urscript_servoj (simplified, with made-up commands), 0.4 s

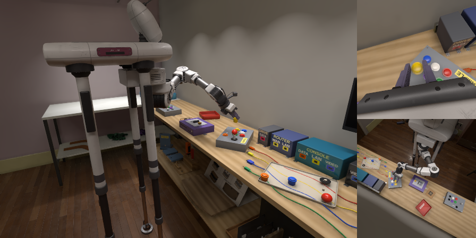R joints -45 108 94 138 125 76 -99, 692 -138 142, 68 -4 -73, -6 -100 0, 30. Torso joints 590. Base. Camera -168 -1051 525, 42 85 -31, 89 -45 -3
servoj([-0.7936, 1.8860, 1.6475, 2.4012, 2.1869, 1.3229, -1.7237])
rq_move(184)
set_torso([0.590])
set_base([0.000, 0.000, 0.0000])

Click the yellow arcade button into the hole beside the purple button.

servoj([-1.0748, 1.8371, 1.6163, 2.4580, 2.2043, 1.3397, -1.6695])
rq_move(255)
